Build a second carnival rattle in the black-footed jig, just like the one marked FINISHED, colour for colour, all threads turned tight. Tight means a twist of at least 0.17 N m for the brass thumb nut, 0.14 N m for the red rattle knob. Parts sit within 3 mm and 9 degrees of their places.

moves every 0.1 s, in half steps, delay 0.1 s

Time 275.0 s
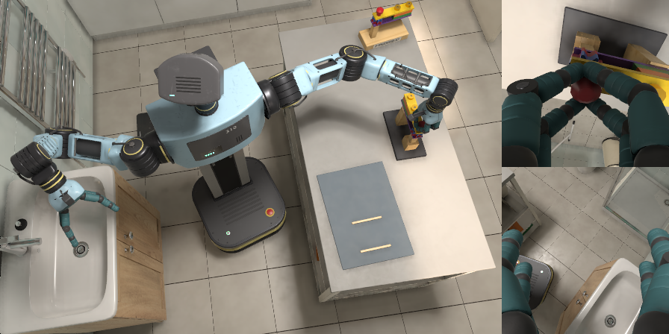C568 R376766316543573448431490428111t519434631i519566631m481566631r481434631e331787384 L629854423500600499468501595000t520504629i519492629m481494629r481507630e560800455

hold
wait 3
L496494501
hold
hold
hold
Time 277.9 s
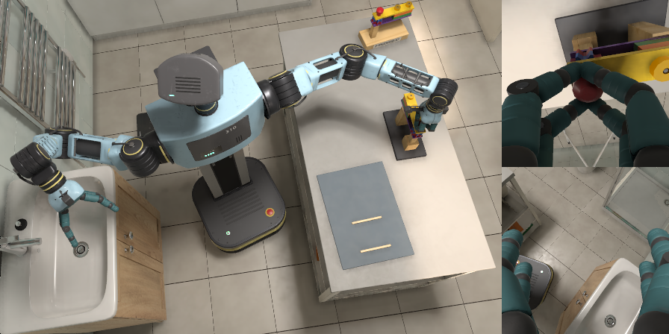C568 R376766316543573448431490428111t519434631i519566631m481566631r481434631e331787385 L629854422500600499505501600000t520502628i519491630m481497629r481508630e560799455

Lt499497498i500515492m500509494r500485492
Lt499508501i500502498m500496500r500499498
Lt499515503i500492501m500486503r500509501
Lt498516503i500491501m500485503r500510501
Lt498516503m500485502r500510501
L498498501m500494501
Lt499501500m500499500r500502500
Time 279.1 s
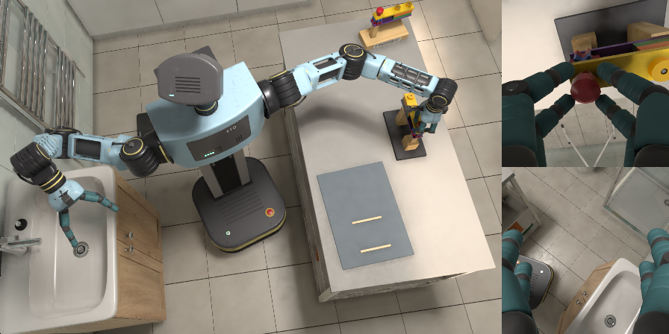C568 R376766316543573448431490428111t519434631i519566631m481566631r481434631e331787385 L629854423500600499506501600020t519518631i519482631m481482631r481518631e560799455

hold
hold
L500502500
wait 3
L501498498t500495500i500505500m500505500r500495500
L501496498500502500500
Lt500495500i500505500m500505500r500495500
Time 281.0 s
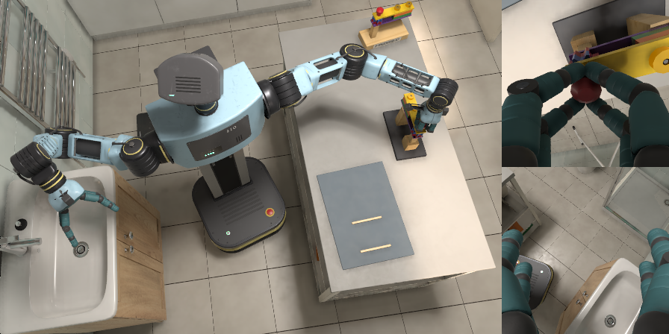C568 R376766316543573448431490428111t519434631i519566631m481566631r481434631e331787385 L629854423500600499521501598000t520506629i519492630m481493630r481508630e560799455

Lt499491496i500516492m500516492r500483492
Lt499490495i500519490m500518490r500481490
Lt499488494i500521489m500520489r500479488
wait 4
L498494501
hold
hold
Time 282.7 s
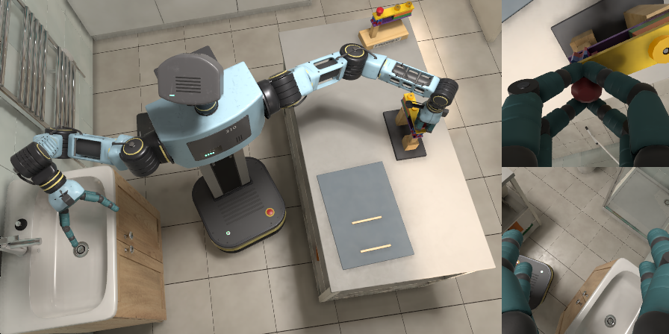C568 R376766316543573448431490428111t519434631i519566631m481566631r481434631e331787385 L629854422500600499534501594000t520504629i519492630m481495629r481507630e560798455

L498496501501528498500
L498496501500528500500
L498496501500522500500
L498498501500492500500
Lt498490495i500523488r500478489
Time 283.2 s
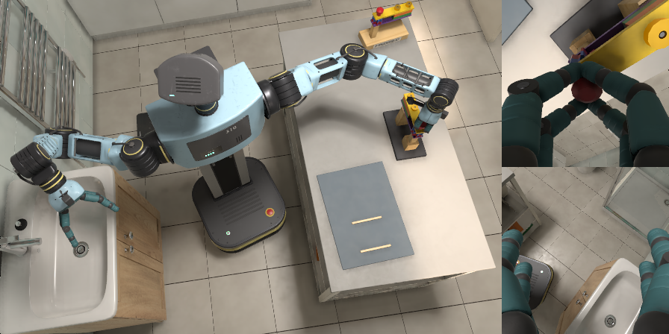C568 R376766316543573448431490428111t519434631i519566631m481566631r481434631e331787385 L629854422500600499547501588000t521503628i519492630m481497629r481508630e560798455

hold
hold
L498498499
L498498499500508500500
L498498499500522500500
L498498499500532500500
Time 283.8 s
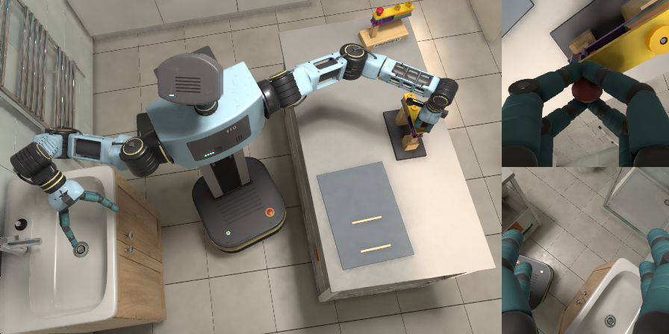C568 R376766316543573448431490428111t519434631i519566631m481566631r481434631e331787385 L629854423500600499545501589000t521503629i519492631m481496629r481507630e560799455

L498498499500534500500
L498498501500528500500t498490494m500518489r500478487
Lr500477487
Li500524486
hold
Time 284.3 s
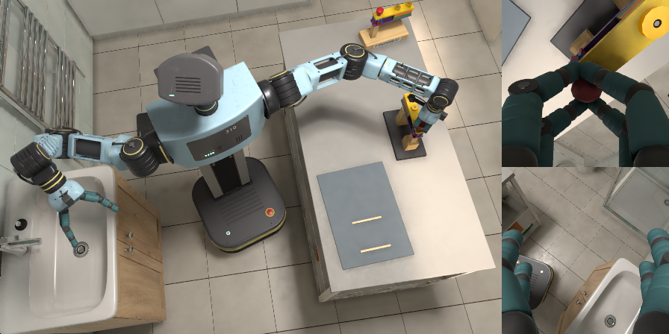C568 R376766316543573448431490428111t519434631i519566631m481566631r481434631e331787385 L629854422499600499561501579000t520501628i519491631m481497629r481508631e560798455

hold
L498498499501506498500
L498498499501512498500
L498498499500516500500
L499498502500514500500
L499498502500510500500
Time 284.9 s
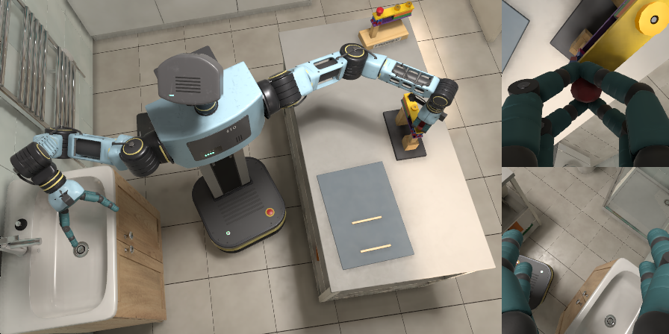C568 R376766316543573448431490428111t519434631i519566631m481566631r481434631e331787385 L629854422500600500566500575000t520501628i519491631m481498629r481508631e560798455

Lt498491495
L498498499
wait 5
L498500501
hold
hold
Lt499493496i500522488m500514491r500480489
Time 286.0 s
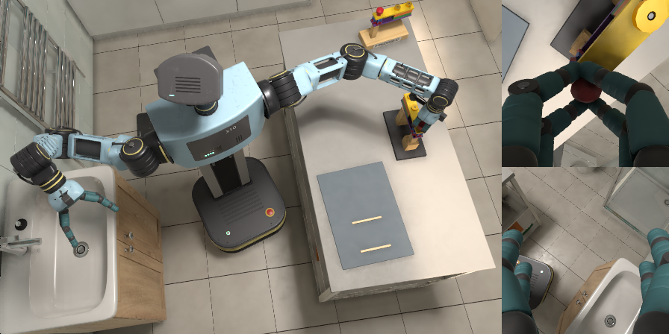C568 R376766316543573448431490428111t519434631i519566631m481566631r481434631e331787385 L629854422500600500568500573000t521501628i519491631m481497629r481508631e560798455

Lt499502500i500510494m500503497r500491495
Lt499513502i500496499m500490501r500505499
Lt498516503i500491500m500485502r500510500
Lt498517504i500491501m500483503r500509501
Lt498510502i500493500m500483503
Lt499503500i500497500m500492501
Lt500499499i500499500m500499500
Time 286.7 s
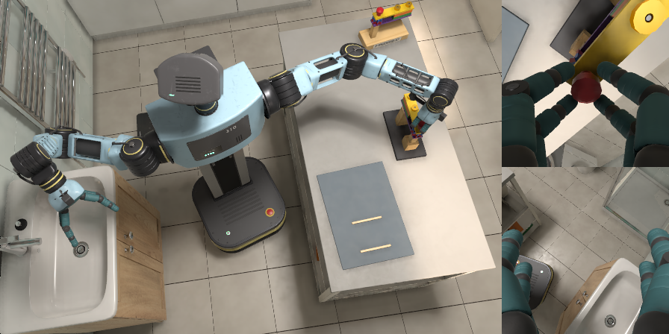C568 R376766316543573448431490428111t519434631i519566631m481566631r481434631e331787385 L629854423500600500568500573023t519520631i519481631m481480631r481517631e560798455

Lt500498500i500501500m500502500
hold
Li500501500
Lm500501500
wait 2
L500480500t500512500i500488500m500488500r500512500
L498462499t500524500i500476500m500476500r500524500
L486438498t500525500i500475500m500475500r500525500
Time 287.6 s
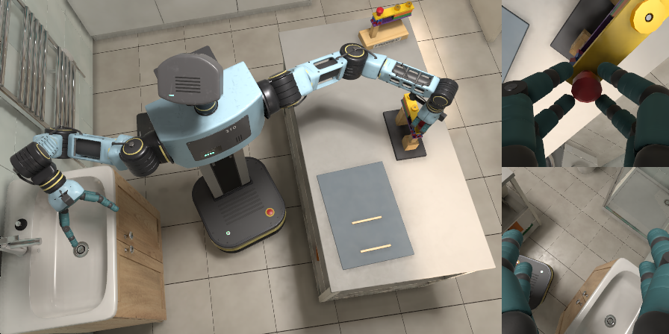C568 R376766316543573448431490428111t519434631i519566631m481566631r481434631e331787385 L629852423500600500568500573033t519525632i519476631m481476631r481524631e560798455

L469424498
L445424498
L422434498e466524535
L407442498e460520541
L407446500e461512539
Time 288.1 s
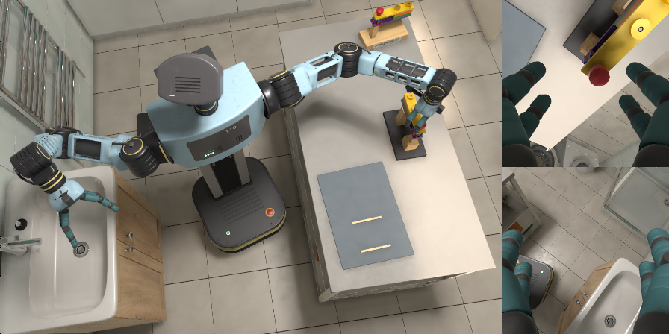C568 R376766316543573448431490429111t519434631i519566631m481566631r481434631e331787385 L619837422501600499568500573075t519546631i519455631m481455631r481545631e554802461

L419456500e470510529
L438466498e478508519
L463482499
hold
hold
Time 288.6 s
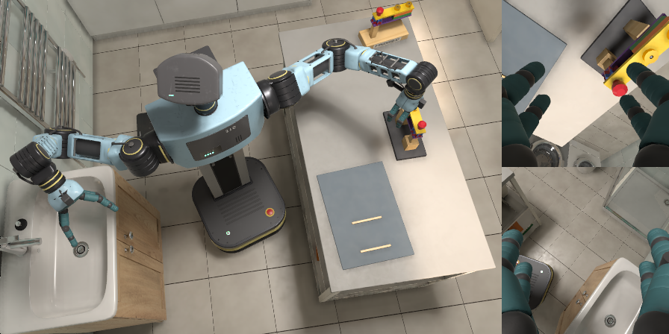C568 R375766316543573448431490428111t519434631i519566631m481566631r481434631e331787384 L604829422501600500568500573075t519546631i519455631m481455631r481545631e549804466

hold
hold
hold
hold
hold
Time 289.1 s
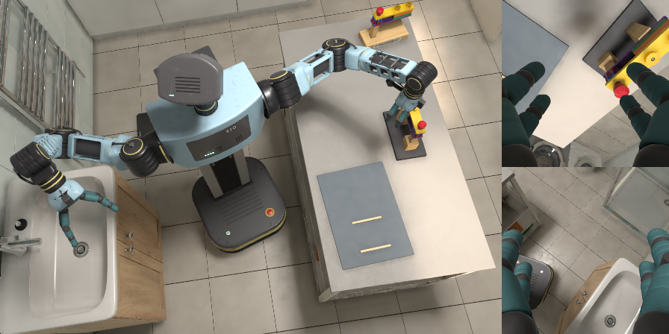C568 R376766316543573448431490428111t519434631i519566631m481566631r481434631e331787384 L604829422500600500568500573075t519546631i519455631m481455631r481545631e549804466

L501500498
hold
hold
hold
hold
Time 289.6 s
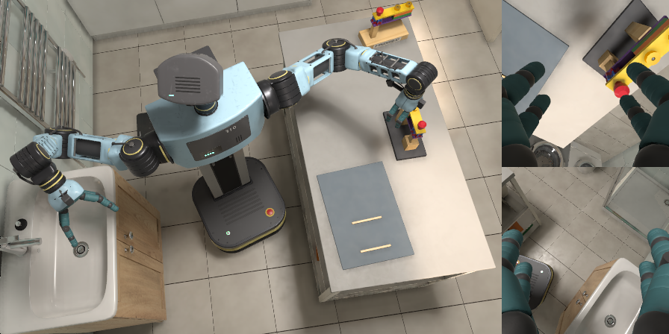C568 R376766316543573448431490428111t519434631i519566631m481566631r481434631e331787384 L604829422500600500568500573075t519546631i519455631m481455631r481545631e549804466

done
